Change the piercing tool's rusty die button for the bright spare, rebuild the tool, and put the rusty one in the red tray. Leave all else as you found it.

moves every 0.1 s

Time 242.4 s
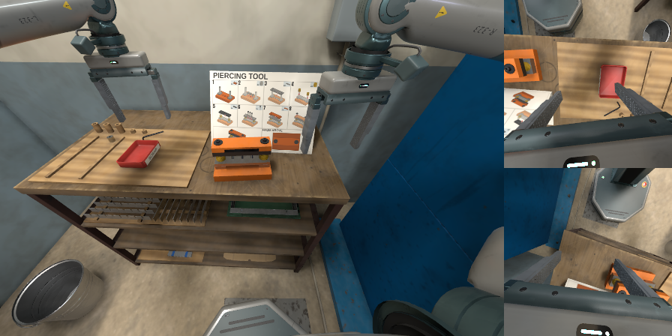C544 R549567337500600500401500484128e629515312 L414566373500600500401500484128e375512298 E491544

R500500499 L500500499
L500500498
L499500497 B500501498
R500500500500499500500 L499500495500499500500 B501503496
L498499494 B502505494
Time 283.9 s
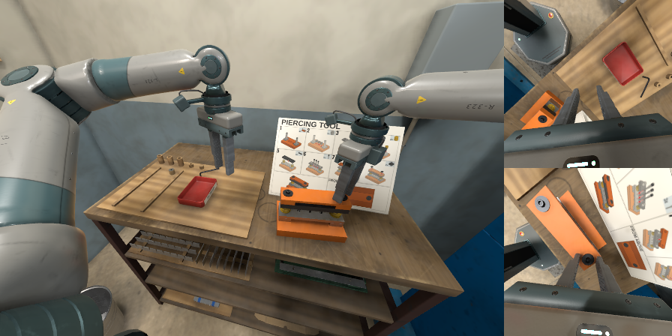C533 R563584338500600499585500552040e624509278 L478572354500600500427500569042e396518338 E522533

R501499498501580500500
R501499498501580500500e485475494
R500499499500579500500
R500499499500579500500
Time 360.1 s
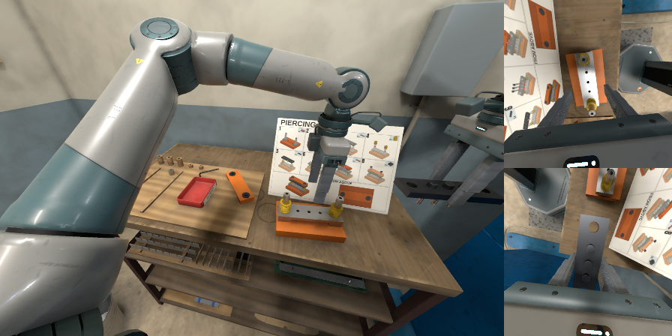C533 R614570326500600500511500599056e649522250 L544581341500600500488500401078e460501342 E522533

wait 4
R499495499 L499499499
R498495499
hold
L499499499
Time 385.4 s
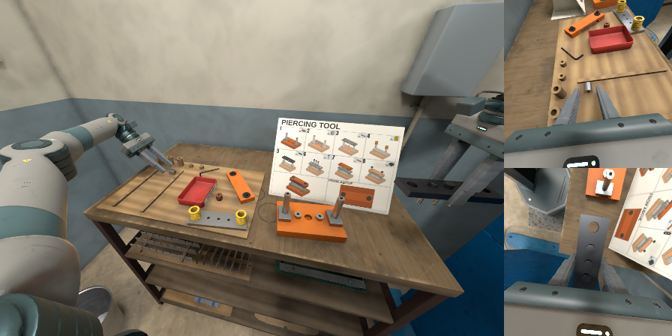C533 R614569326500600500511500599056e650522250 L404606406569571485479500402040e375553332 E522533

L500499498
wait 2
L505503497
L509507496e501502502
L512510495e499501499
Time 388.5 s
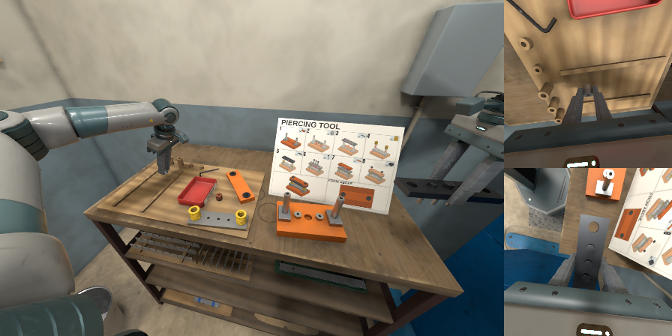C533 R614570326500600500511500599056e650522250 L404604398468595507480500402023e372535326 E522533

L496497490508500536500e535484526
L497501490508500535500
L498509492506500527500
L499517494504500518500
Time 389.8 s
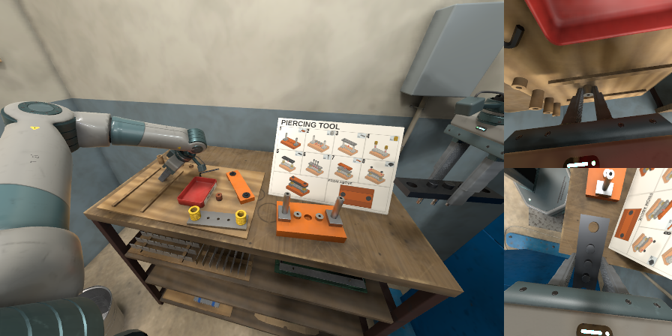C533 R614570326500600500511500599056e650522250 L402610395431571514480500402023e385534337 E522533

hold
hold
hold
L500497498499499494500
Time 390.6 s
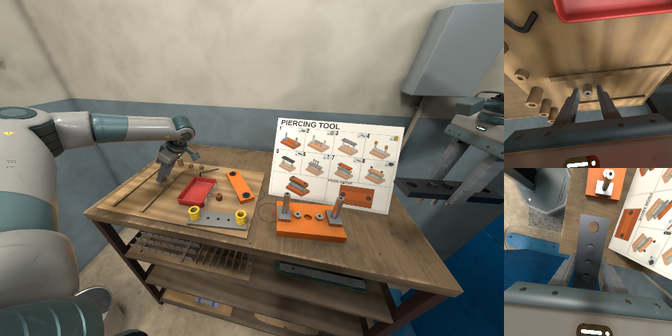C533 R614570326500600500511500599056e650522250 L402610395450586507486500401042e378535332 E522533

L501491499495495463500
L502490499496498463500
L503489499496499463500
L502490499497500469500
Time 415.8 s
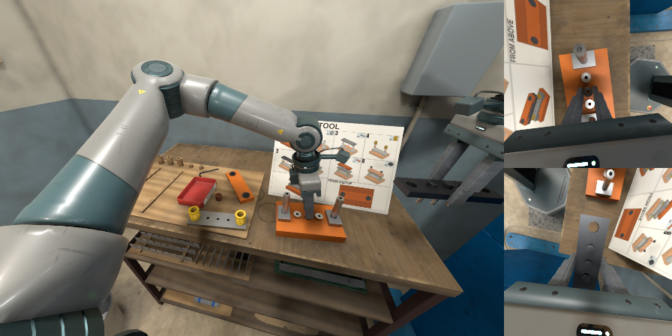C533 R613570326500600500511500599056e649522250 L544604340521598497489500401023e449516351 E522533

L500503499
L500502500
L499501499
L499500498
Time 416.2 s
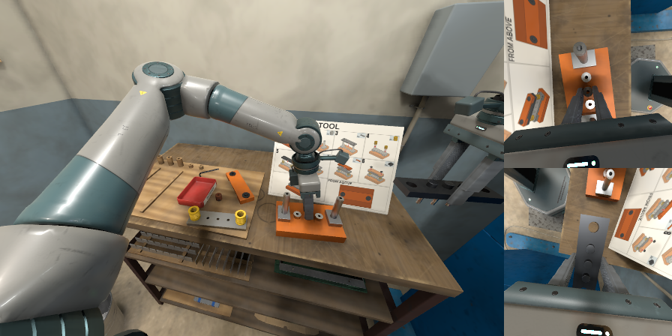C533 R613570326500600500511500599056e649522250 L544605341521598497489500401023e449517351 E522533

L500499497
L501500497
L501500498
L500500500
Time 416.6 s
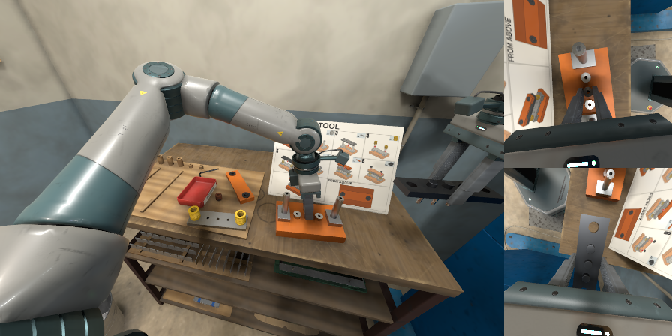C533 R613570326500600500511500599056e649522250 L544605340520598498489500401023e449516351 E522533

L499500499
hold
hold
L501499497
hold
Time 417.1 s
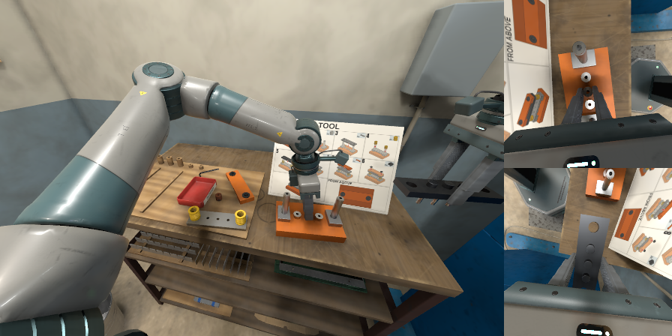C533 R613570326500600500511500599056e649522250 L544606340521598498489500401023e449517351 E522533

L500500498
L500500499500501500500
hold
hold
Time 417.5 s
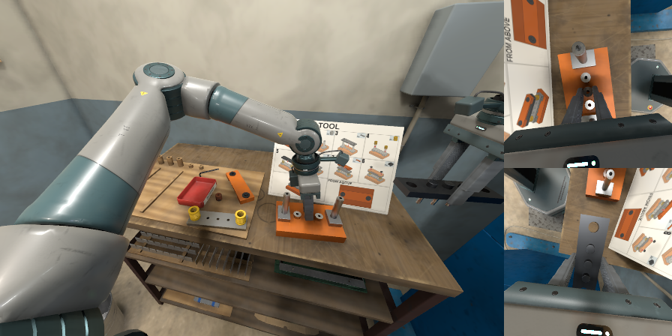C533 R613570326500600500511500599056e649522250 L544606340520598497488500401023e449517351 E522533

hold
hold
L499500498
L499501498
L499502498
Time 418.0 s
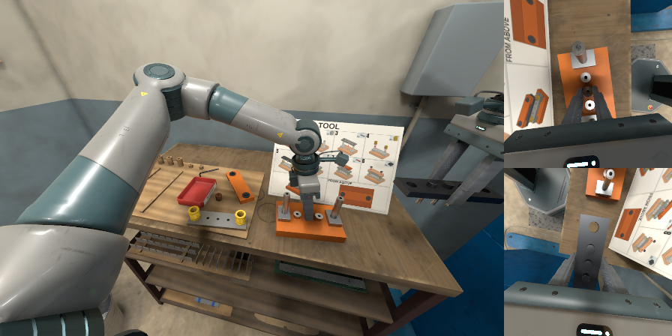C533 R613570326500600500511500599056e649522250 L544606340521598497488500401023e449517351 E522533

L500504499
L500504498
L500504498
L500502498
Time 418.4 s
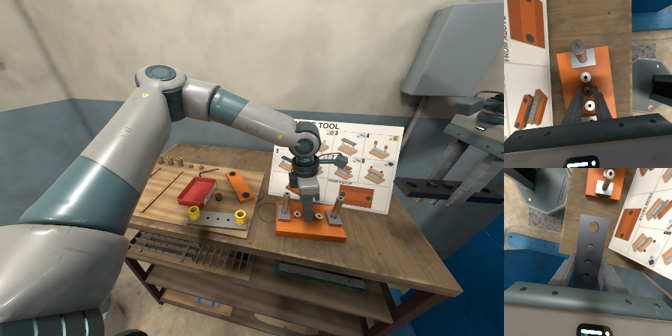C533 R613570326500600500511500599056e649522250 L544608340520598497488500401023e449518351 E522533

hold
hold
L500501499500500500517
hold
L500500499
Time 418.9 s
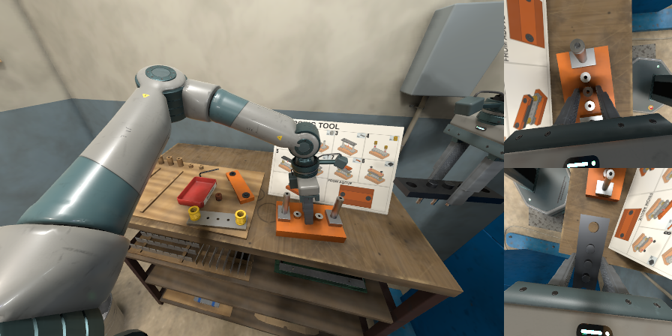C533 R613570326500600500511500599056e649522250 L544608340521598497488500401040e449518352 E522533

hold
L499493498500500502500
L499482498501500504500e508487494
L498463499501500507500e511476489
L498445499502500509500e512467484
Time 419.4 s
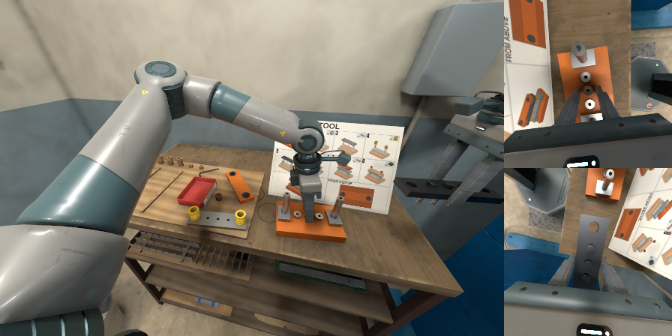C533 R613570326500600500511500599056e649522250 L544604340517598498488500401040e450515350 E522533

L494435499501500510500e510465482
L489434498501500510500
L476445498501500510536
L458462498501500510500
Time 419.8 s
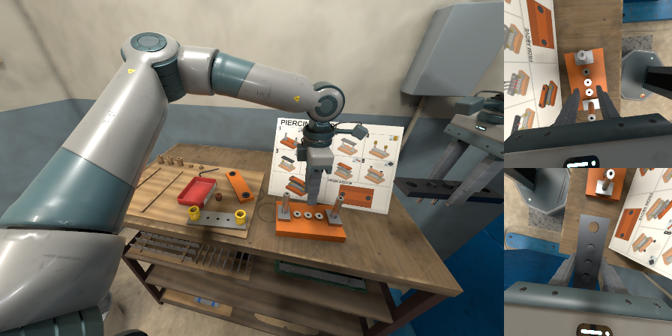C533 R613570326500600500511500599056e649522250 L541585341507600499488500401053e452504345 E522533

L442478499501500508500
L429489499501500506500e445494495
L423495499e433499495
L420498498e426504493
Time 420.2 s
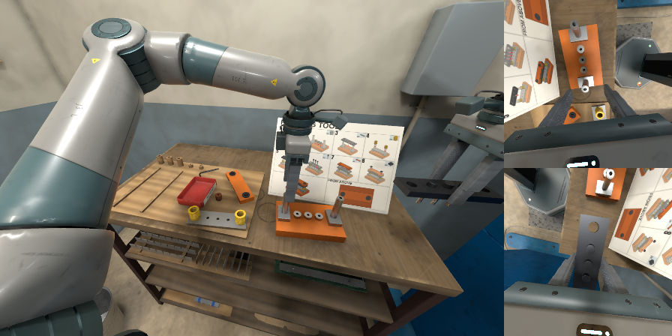C533 R613569326500600500511500599056e649521250 L522580341501600500488500401076e437500342 E522533

L420499498e423509491
L420500498e421513488
L420500498e421517485
L420500498e422521481
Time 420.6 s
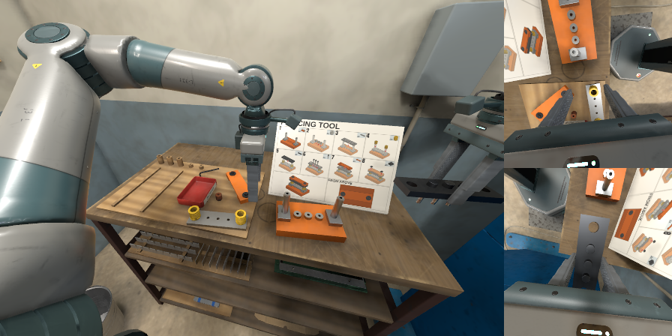C533 R614569326500600500511500599056e649521250 L501580341501600500488500401076e413503339 E522533

L423503498e426525480
L431509498e434528480
L445521498e449530486
L464537498e467529495
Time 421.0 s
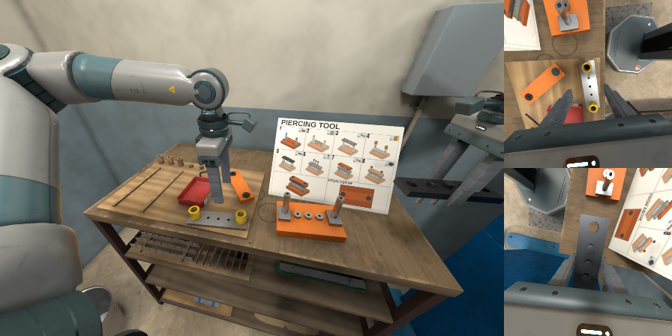C533 R614569326500600500511500599056e649522251 L476582341501600500488500401076e392511332 E522533

L480550498
L492559498
L497558498
L499552498
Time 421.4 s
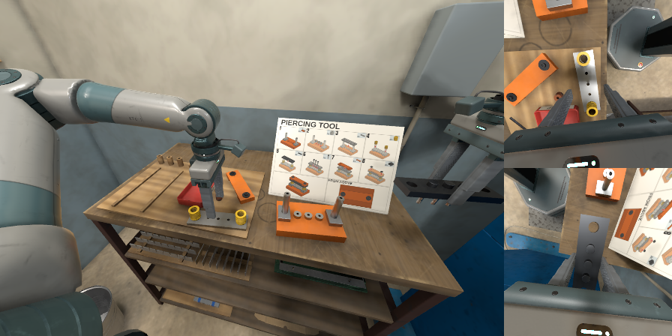C533 R614569326500600500511500599056e649522250 L471598340500600500488500401076e388520334 E522533

L499539498e502517509
L500523498
hold
hold
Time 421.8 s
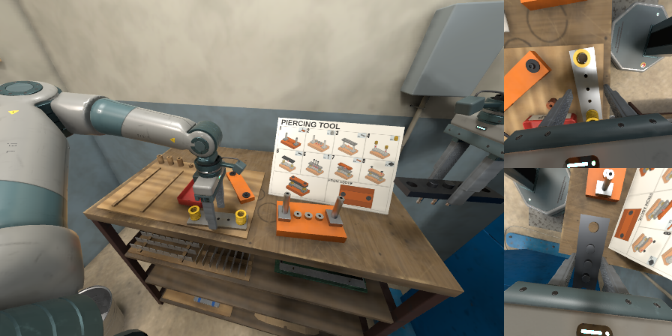C533 R614569326500600500511500599056e649522250 L471608340500600500488500401076e389524336 E522533

hold
hold
L500504499
L500508499500499500500
L500512498
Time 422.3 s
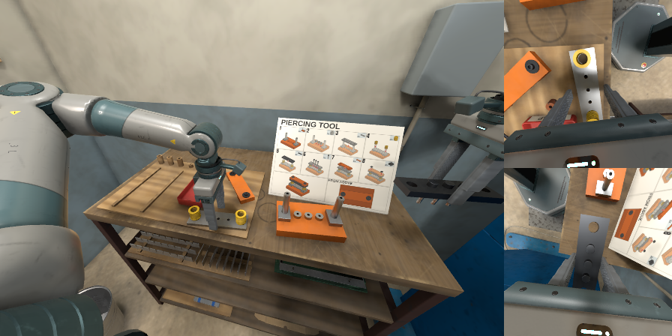C533 R614569326500600500511500599056e649522250 L471610340500600500489500401076e389524337 E522533

L500512498
L500509498
hold
hold
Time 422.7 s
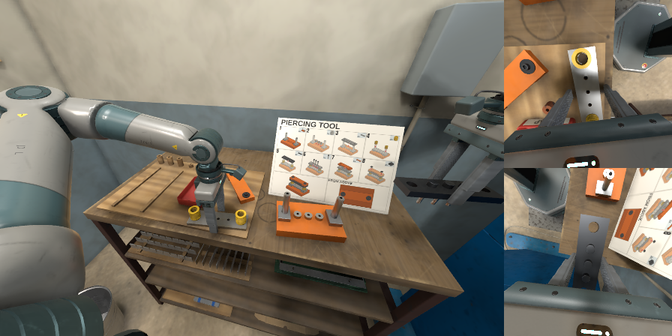C533 R614569326500600500511500599056e649522250 L471613340500600500489500401076e389526337 E522533

hold
hold
L501499499500500499460
L501499499500500499460
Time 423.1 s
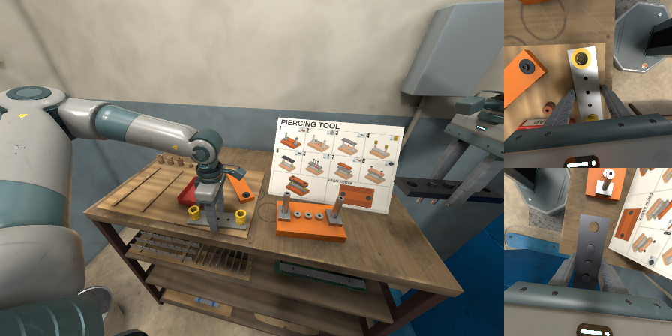C533 R614569326500600500511500599056e649522250 L471613340500600500489500401056e389526337 E522533

L500499499500500500460
L500499499500500500490
L500499499500500500490
L500499499500500500490
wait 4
L500490498
L500479498
L501463498
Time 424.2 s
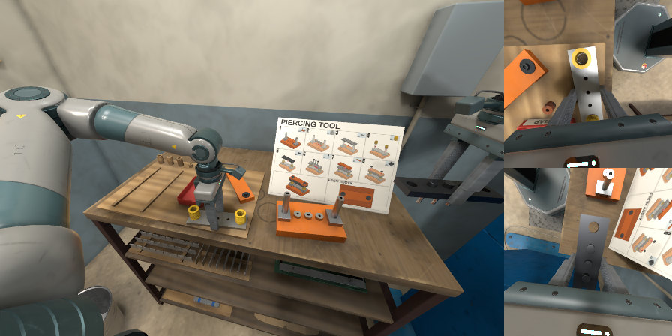C533 R614569326500600500511500599056e649522250 L471612340500600499489499401056e388526337 E522533

L501449498501500500500e497476489
L502437498e498472487
L503434498e501471487
L511435498e509470491
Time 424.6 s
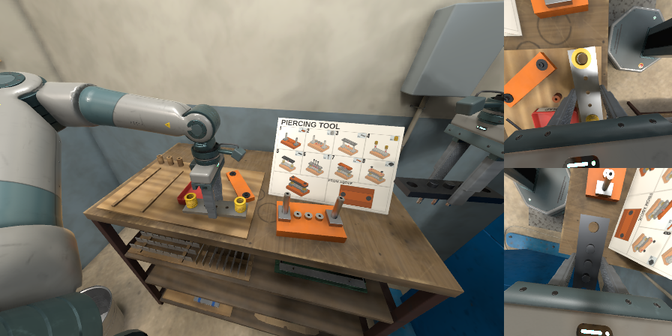C533 R614569326500600500511500599056e649522250 L472596340500600500489500401056e388519333 E522533

L520441498e519469497
L535452498e534468505
L548464498e547469511
L559477498e558473516
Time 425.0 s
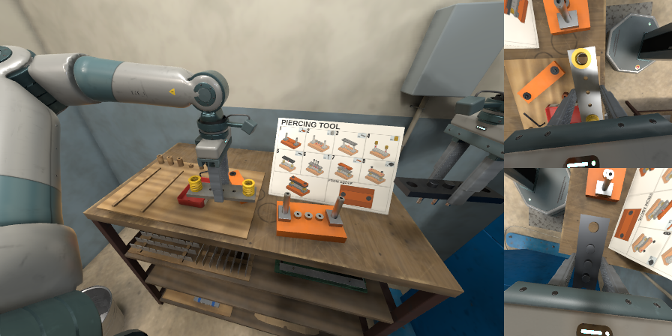C533 R614569326500600500511500599056e650522250 L480581340500600500489500401056e396509333 E522533

L564487498e564477518
L566493498e566482518
L567496498e567485516
L567496498e568488513
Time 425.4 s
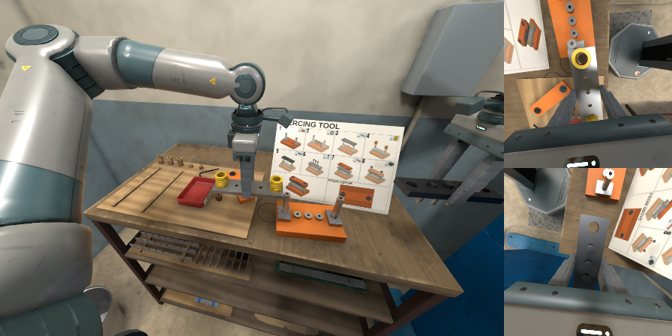C533 R614570326500600500511500599056e649522250 L499579340499600500489500401056e415503339 E522533

L568497498e568491511
L568496498e568494508
L568496498e568496506
L567497497e567499504
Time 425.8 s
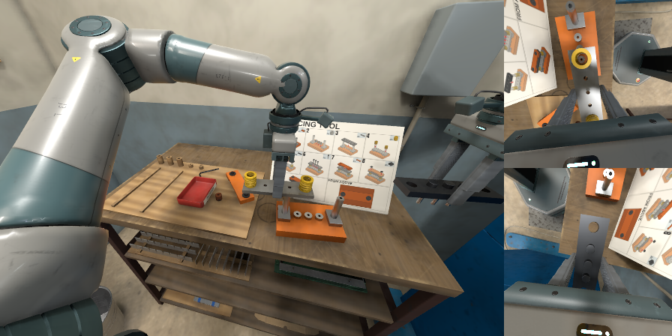C533 R613570326500600500511500599056e649521250 L519579341499600500489500401056e436500341 E522533

L565497498e565501502
L559498498e559503500
L550499498e550505499
L537505498e537507500
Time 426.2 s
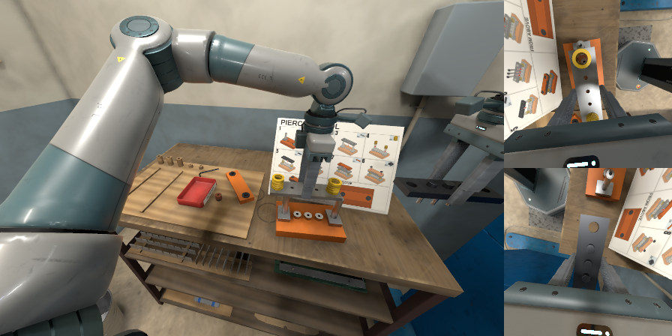C533 R613570326500600500511500599056e649521250 L538579340499600500489499401056e454500342 E522533

L523510498e525509502
L512510499e514508503
Le507505502
hold
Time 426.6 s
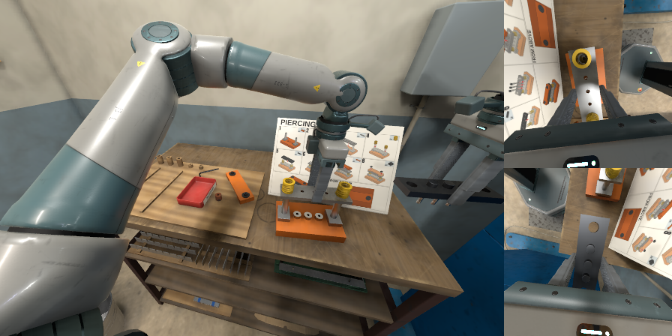C533 R613570326500600500511500599056e649521250 L544583340500600500489500401056e460502342 E522533

hold
hold
L499498497
L498499497500501500500
L498499498
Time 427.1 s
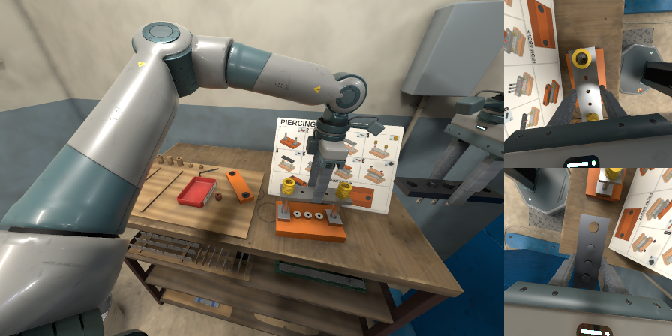C533 R613570326500600500511500599056e649521250 L544583340500600500489500401056e460502342 E522533

L498499500
L498498499
L498497497
L500497496
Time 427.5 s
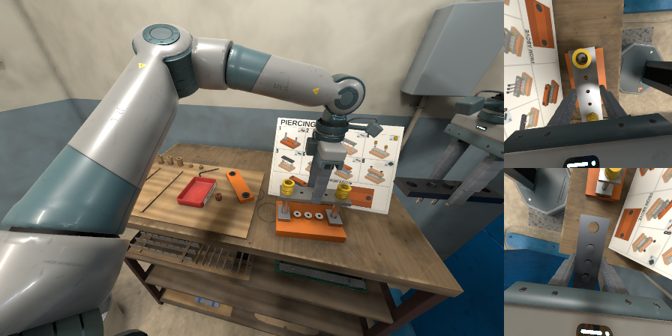C533 R613570326500600500511500599056e649521250 L543584341500600500488500401056e460502343 E522533

L501497496
L501497498
L500496500
L498496499
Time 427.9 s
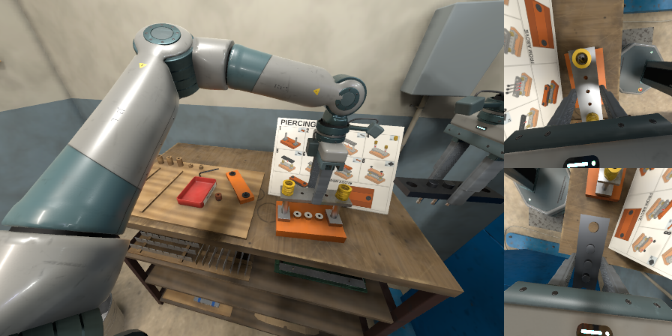C533 R613570326500600500511500599056e649521250 L544584340500600500488500401056e460502342 E522533

L497496498
L499496496
L501496496
L501497497
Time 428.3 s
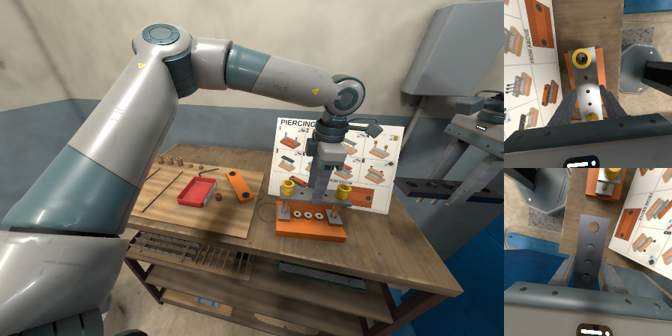C533 R613570326500600500511500599056e649521250 L543584340500600500488500401056e460502342 E522533

L500497498
hold
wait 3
L499497498
L500499498
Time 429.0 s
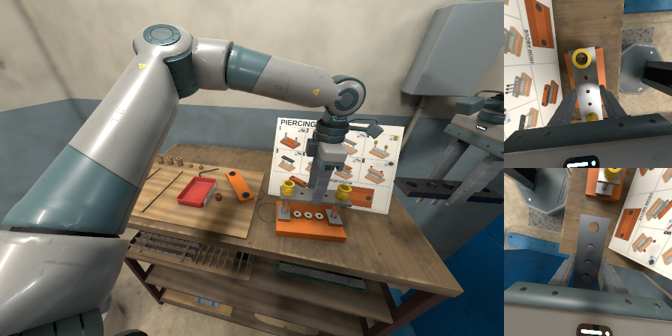C533 R613570326500600500511500599056e649521250 L544585340500600500488500401056e460503343 E522533

L500504498
L500510498
L499515498
L499517498
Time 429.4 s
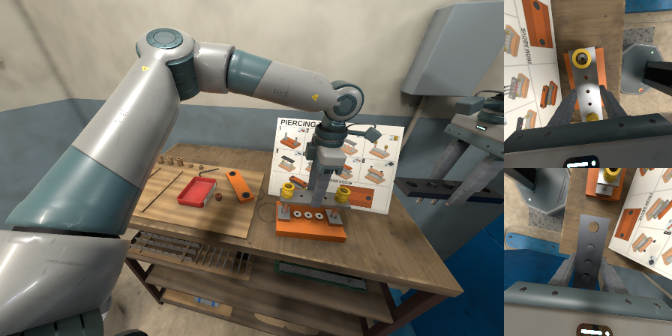C533 R613570326500600500511500599056e649521250 L544588340500600500488500401056e460504343 E522533

L499518498
L500520498e505511505
L500520498e505511505
L500519498e505510505
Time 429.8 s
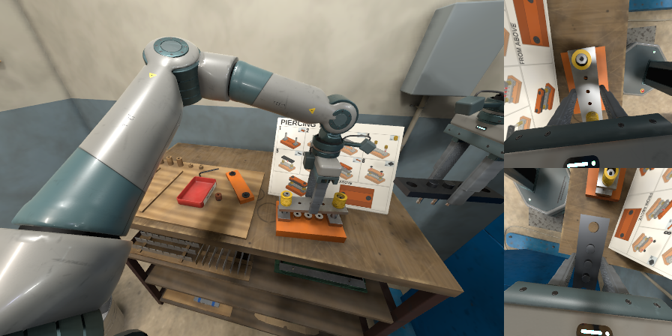C533 R613570326500600500511500599056e649521250 L544595340500600500488500401056e461507345 E522533

L500518498e504511505
L500517498e504511505
L500515498e503511505
L500511498e503509504
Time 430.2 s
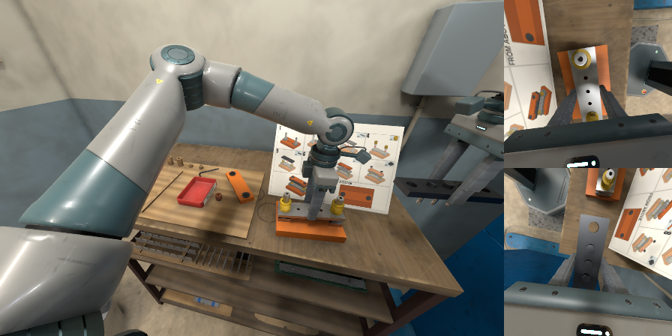C533 R613570326500600500511500599056e649521250 L544601340500600500488500401056e462510346 E522533

L500506498e502506503
Le500504502
hold
hold
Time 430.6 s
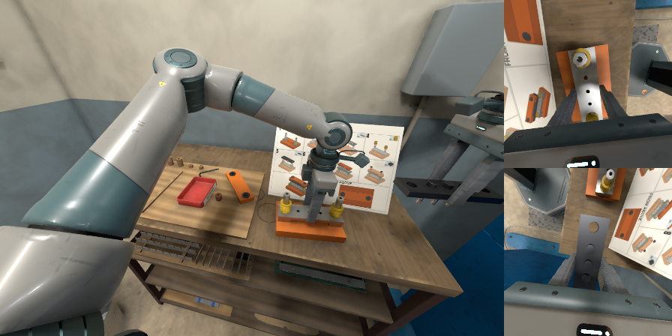C533 R613570326500600500511500599056e649522250 L544603340500600500488500401056e463511347 E522533

L499502498500500499518
hold
hold
hold
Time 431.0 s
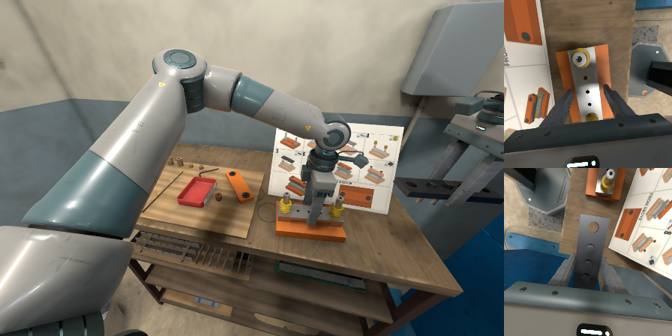C533 R613570326500600500511500599056e649522250 L544604340500600500488500401074e462511347 E522533

L500497498
L500487498
L500472498
L500453499
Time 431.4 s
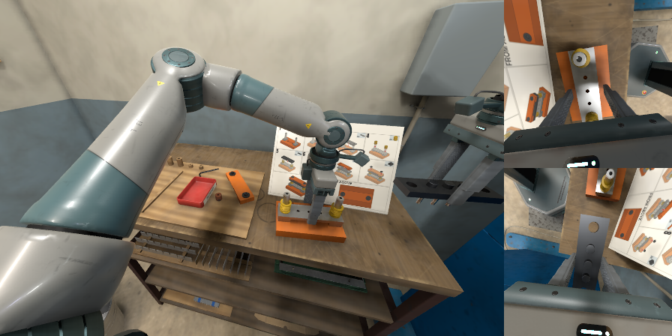C533 R613570326500600500511500599056e649522250 L544601340500600500488500401074e462510347 E522533

R498495498 L499439499e494473486
R490495500 L497435500500501500500
R481495502 L492440503500504501500
R467494506 L481456512500509501500
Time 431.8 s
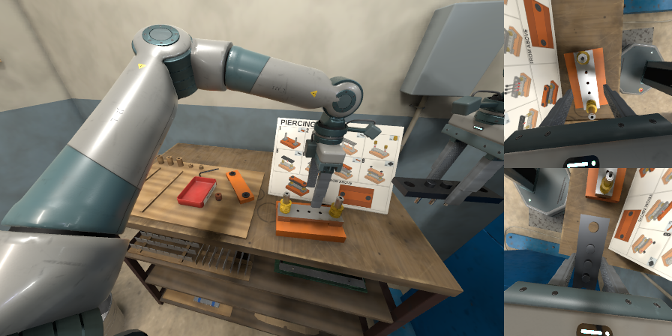C533 R611570326500600500512500599056e648521251 L543583341501600500487500401074e459502343 E522533

R455495509 L468473522500516500500
R446495511 L454486533500523500500
R441495511e476488534 L444494540500528500500e447518513
R439494511e473487535 L438497544500531500500e443521512
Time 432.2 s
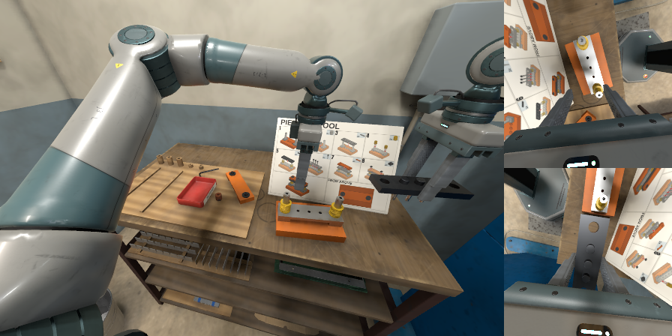C533 R597570329500600500512500599056e643519259 L532576349500600500468500405074e447503344 E522533

R439494511e471487535 L437499545501532500500e443522509
R439495510e468487536 L436499545501533501500e445525507
R439495511e466488536 L436500546501533501500e447525505
R439495511e464489535 L436499546501533501500e450525503
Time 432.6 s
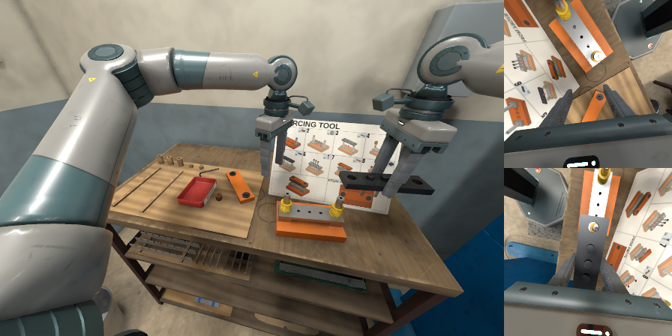C533 R579570333500600500512500599056e635515270 L513576363501600500438501422074e429510346 E522533

R440495511e462489535 L436500546500533501500e453524501
R440495511e460490535 L439501544500532501500e458523499
R440495511e458491534 L443505540501530501500
R444496510e459492531 L455519531501523501500
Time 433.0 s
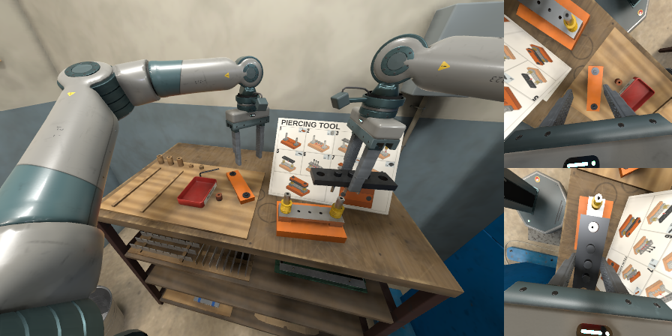C533 R561570337500600500512500599056e623512280 L494577377501600499415500447074e415517346 E522533

R449499508e462495528 L468535522501517501500
R460508506e470501524 L482549512
R471518504e479507520 L492556505
R483528502e489514516 L498554501
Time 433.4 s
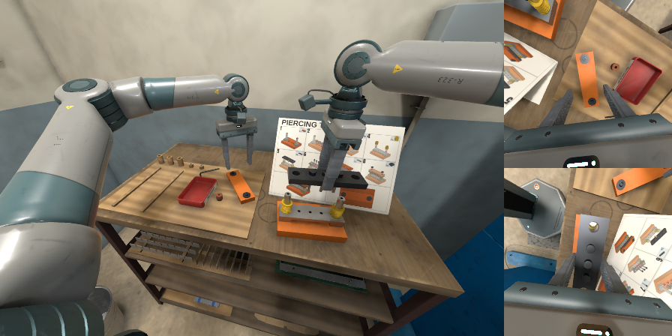C533 R548571339500600500511500599056e614511287 L487587383500600500409500460074e410525347 E522533

R492532500e496517512 L500546498
R497530499e500517509 L500530498
R499524498e500514507 L500516498
R500514498e500509505
